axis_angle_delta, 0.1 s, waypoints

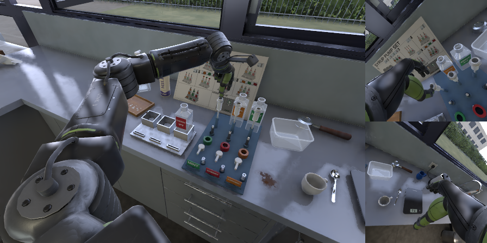R 585 -108 372, 0 0 -100, 100 0 0, 96, tips 15 -12 123, 21 106 124, 4 106 125, -13 107 122, -28 104 102. L 614 414 204, 0 0 -100, -94 -34 0, 42, tips 15 -18 124, 24 -76 126, 6 -75 125, -10 -40 65, -21 -40 59. Base. Head 48 41. Camera 81 65 577, 50 56 -66, 74 -67 0

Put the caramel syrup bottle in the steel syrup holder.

right position: 0.0 0.0 0.0; rotation: 0.95 -0.32 -0.04 0.1
left position: 6.5 -2.9 -0.1; rotation: 0.34 -0.65 -0.68 1.3; thumb: 0.0 0.0 0.0; index: 0.0 0.0 0.0; middle: 0.0 0.1 0.0; ring: 0.0 0.0 0.0; little: 0.0 0.0 0.0
base: 0.0 0.0 -0.1
head: -0.9 0.1
